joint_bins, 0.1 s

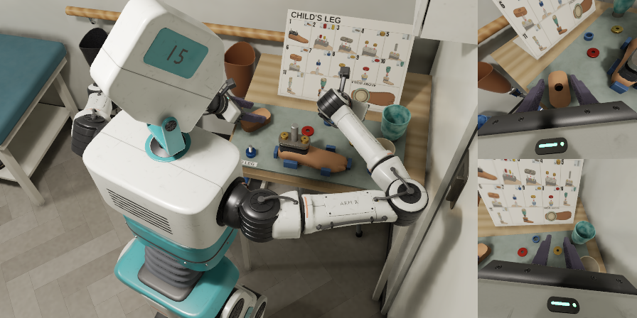R joints 84 58 -81 117 -130 73 63, 585 -250 205, 70 0 -71, 0 -100 0, 32. L joints 55 41 -75 114 -151 58 50, 547 67 64, 64 -34 -68, -47 -88 -1, 68. Torso joints 372. Base. Camera -400 -527 1285, 49 35 -80, 51 -86 -7

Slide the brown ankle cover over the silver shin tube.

127 128 127 128 127 127 129 64 126 128 125 126 124 125 130 135 130 128 128 128
